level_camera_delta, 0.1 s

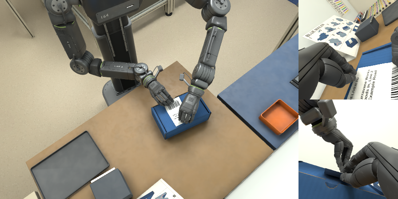R 42 846 447, 65 48 -59, 6 -80 -59, 0, tips 12 33 104, 17 41 105, 4 45 105, -10 48 101, -23 48 91. L 80 839 359, -19 91 -36, 43 40 81, 0, tips 11 -34 104, 18 -40 105, 3 -41 105, -11 -42 102, -23 -44 92. Base. Camera 938, -5 88 47, 100 6 0

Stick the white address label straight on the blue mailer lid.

R500500500500501500500t502512496i499493497m500496498r500500500l500498500 L501500499t500496498i501499500m500501501r500500500l500500500 B500500500
